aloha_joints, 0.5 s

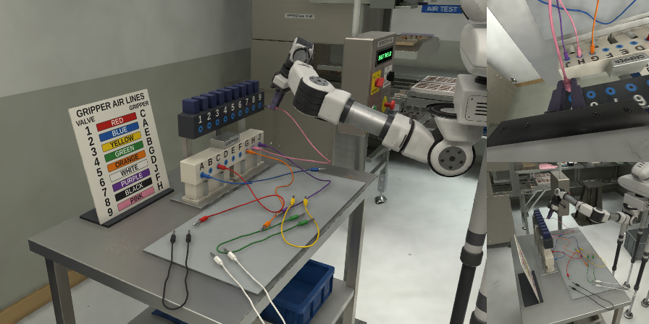R joints -6 107 82 80 -83 -89 -62, 791 -355 257, 42 -10 -90, 22 98 -1, 12. Torso joints 690. Base. Camera 346 1189 652, 32 -88 -35, -94 -34 0
[-0.108, 1.874, 1.427, 1.399, -1.454, -1.546, -1.085, 0.11, 0.690, 0.000, 0.000, 0.000]

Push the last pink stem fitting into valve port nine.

[-0.089, 1.868, 1.429, 1.355, -1.454, -1.545, -1.060, 0.00, 0.690, 0.000, 0.000, 0.000]
